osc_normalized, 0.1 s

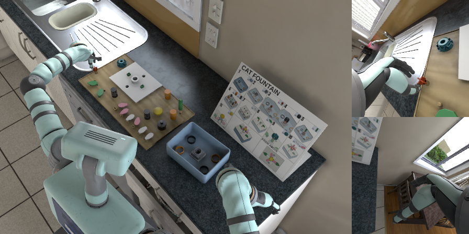R 365 -361 285, 0 0 -100, 64 -77 0, 81, tips 13 -10 103, 18 89 104, 3 90 105. L 504 673 72, 0 0 -100, -67 -74 0, 30, tips 13 -18 104, 20 -60 105, 5 -61 105. Base. Camera -83 -455 1269, 43 41 -80, 69 -72 0

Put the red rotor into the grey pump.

[0.000, 0.000, 0.000, 0.000, 0.000, 0.000, -1.00, 0.000, 0.000, 0.000, 0.000, 0.000, 0.000, 0.000, 0.000, 0.000, 0.008, -0.008, -0.026, -0.002, 0.001, 0.009, 0.26, 0.000, 0.000, 0.000, 0.000, 0.000, 0.000, 0.000, 0.000, 0.000, 0.000, 0.000, 0.000]
